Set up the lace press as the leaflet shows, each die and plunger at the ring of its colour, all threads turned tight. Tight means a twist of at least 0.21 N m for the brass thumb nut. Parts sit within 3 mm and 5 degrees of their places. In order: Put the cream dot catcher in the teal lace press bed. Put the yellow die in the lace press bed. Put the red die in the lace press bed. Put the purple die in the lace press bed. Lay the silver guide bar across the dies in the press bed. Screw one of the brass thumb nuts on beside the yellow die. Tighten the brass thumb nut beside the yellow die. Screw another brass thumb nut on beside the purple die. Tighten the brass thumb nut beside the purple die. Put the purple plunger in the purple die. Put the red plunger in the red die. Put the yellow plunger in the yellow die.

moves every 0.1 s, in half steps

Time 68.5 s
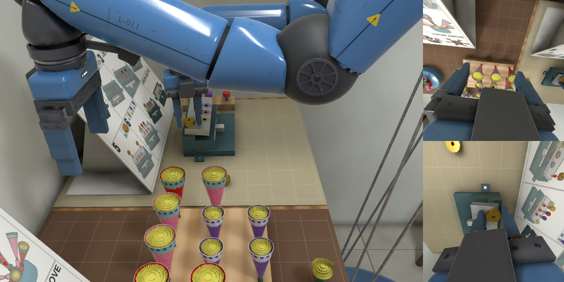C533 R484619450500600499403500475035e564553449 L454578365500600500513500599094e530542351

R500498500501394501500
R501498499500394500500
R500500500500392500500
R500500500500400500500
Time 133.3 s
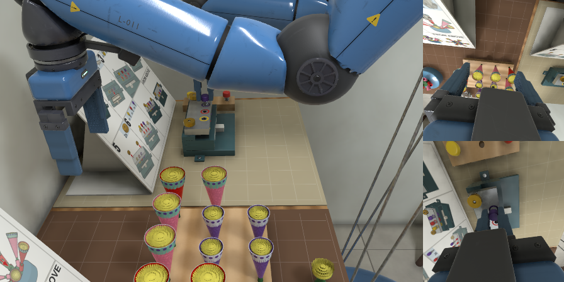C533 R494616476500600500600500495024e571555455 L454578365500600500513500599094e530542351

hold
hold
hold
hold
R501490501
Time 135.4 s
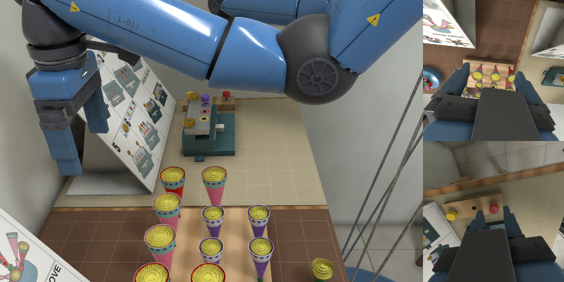C533 R508623506500600500600500495040e574555462 L454578365500600500513500599094e530542351

hold
R501512499500500500496
R503524500500500500492
R501526501
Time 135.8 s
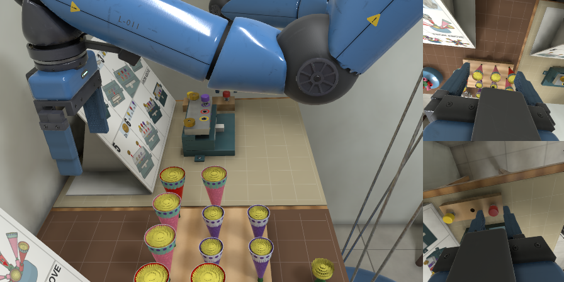C533 R508627506500600500600500495039e574555462 L454578365500600500513500599094e530542351

R500522500
R501514499
hold
hold
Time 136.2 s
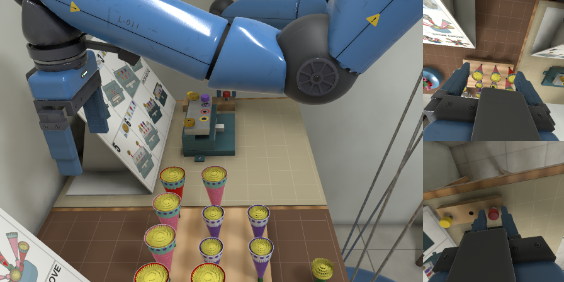C533 R508629506500600500600500495032e573555463 L454578365500600500513500599094e530542351

R500498500500500500468
hold
R500500500
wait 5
R500502500
hold
hold
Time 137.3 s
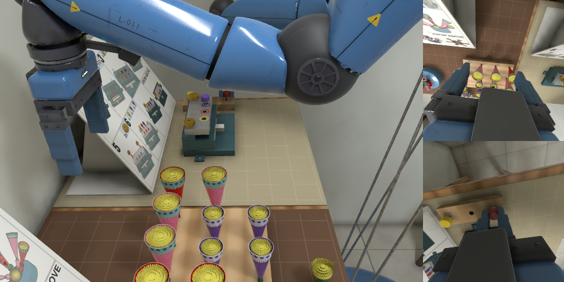C533 R508629506500600500600500495020e573555463 L454578365500600500513500599094e530542351

R500494500
R500484500
R499468499
R499452493
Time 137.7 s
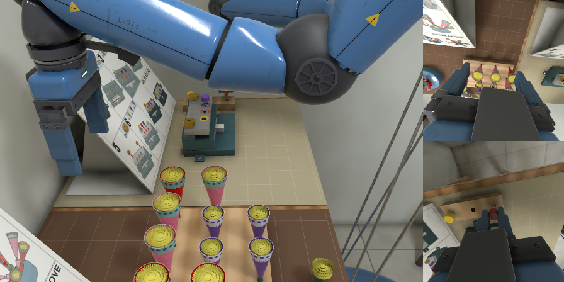C533 R508624506500600500600500495020e574555462 L454578365500600500513500599094e530542351

R495436483
R490426474
R486424461
R482426448
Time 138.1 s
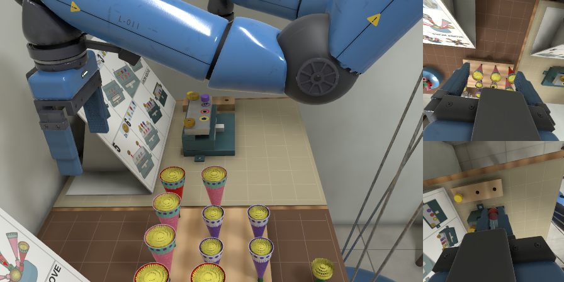C533 R505608499500600500600500495020e575556460 L454578365500600500513500599094e530542351

R476436433
R472450420
R469472414
R469492414
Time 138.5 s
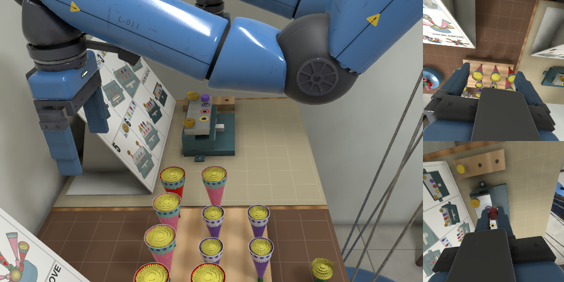C533 R499599481500600500600500495020e573556456 L454578365500600500513500599094e530542351

R473516424
R478532436
R483540453
R488542467
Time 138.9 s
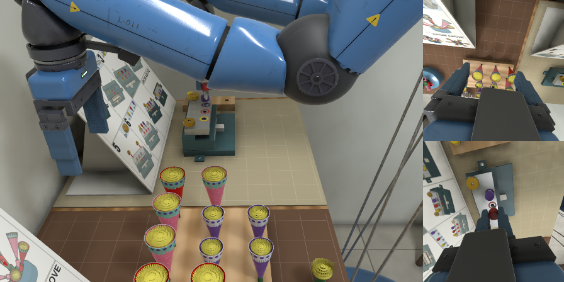C533 R494606468501600500600499495020e572556453 L454578365500600500513500599094e530542351

R494534481
R497524491
R500514497
hold
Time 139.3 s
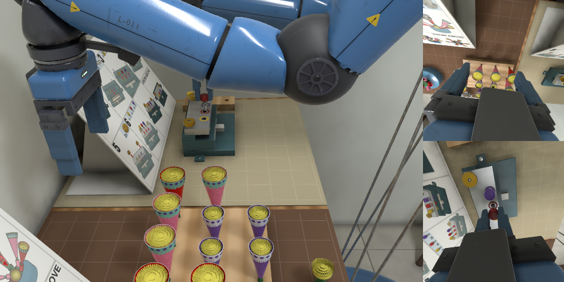C533 R494611466500600500600500495020e572556452 L454578365500600500513500599094e530542351

hold
hold
R500502500
R500508500
R500512500
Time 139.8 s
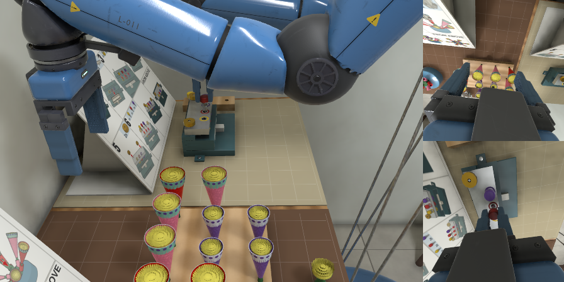C533 R493612466500600500600500495020e572556452 L454578365500600500513500599094e530542351

R500514500
R500516500
R500516500
R500510500
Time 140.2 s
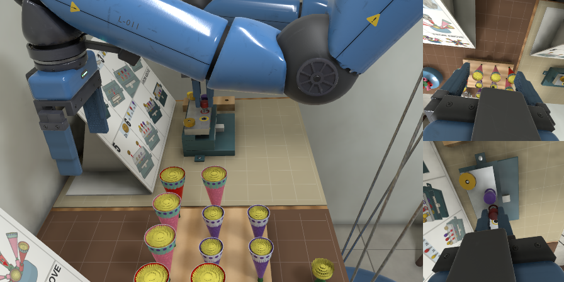C533 R493616466500600500600500495020e572556452 L454578365500600500513500599094e530542351

hold
hold
R501498499500500500514
hold
hold
